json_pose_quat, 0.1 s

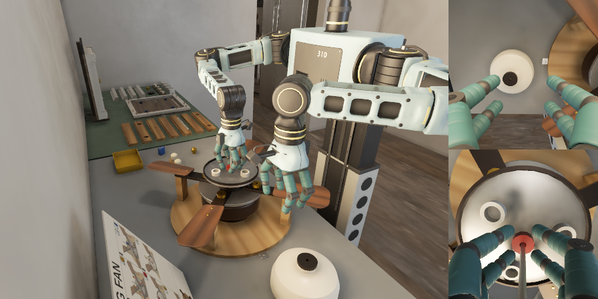R 390 -17 172, 0 -1 -100, -33 94 0, 20, tips 18 -18 131, 19 18 131, -19 18 131, -19 -18 131. L 416 282 259, 0 0 -100, -1 -100 0, 55, tips 19 36 131, 19 -35 131, -19 -35 131, -19 36 130. Base. Camera 746 686 631, -38 -80 -46, -90 43 -1
{"right": {"position": [0.390, -0.017, 0.172], "rotation": [0.002, 0.166, -0.986, 0.002], "gripper": 0.020, "thumb": [0.018, -0.018, 0.131], "index": [0.019, 0.018, 0.131], "middle": [-0.019, 0.018, 0.131], "ring": [-0.019, -0.018, 0.131]}, "left": {"position": [0.416, 0.282, 0.259], "rotation": [0.000, 1.000, -0.006, 0.001], "gripper": 0.055, "thumb": [0.019, 0.036, 0.131], "index": [0.019, -0.035, 0.131], "middle": [-0.019, -0.035, 0.131], "ring": [-0.019, 0.036, 0.130]}, "base": [0.000, 0.000, 0.000]}

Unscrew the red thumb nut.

{"right": {"position": [0.390, -0.017, 0.171], "gripper": 0.010, "thumb": [0.018, -0.013, 0.131], "index": [0.019, 0.012, 0.131], "middle": [-0.019, 0.013, 0.131], "ring": [-0.019, -0.012, 0.131]}, "left": {"thumb": [0.019, 0.035, 0.131], "ring": [-0.019, 0.036, 0.131]}}
